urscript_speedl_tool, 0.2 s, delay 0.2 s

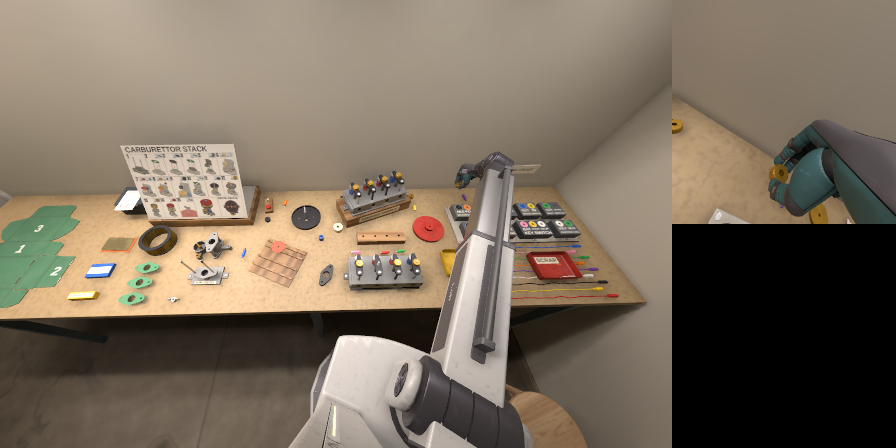R 549 710 719, 0 100 0, 9 0 100, 17, tips 16 31 122, 23 62 123, 5 62 123, -8 29 64, -17 31 56. Base. Camera 1679, 0 82 58, 100 0 0

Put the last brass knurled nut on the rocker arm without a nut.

speedl(in_tool([0.218, -0.070, -0.038, -0.01, -0.01, -1.28]), a=5)
rq_move(250)
set_thumb([0.000, 0.000, 0.000])
set_index([0.000, 0.000, 0.000])
set_middle([0.000, 0.000, 0.000])
set_ring([0.000, 0.000, 0.000])
set_little([0.000, 0.000, 0.000])
set_base([0.000, 0.000, 0.00])
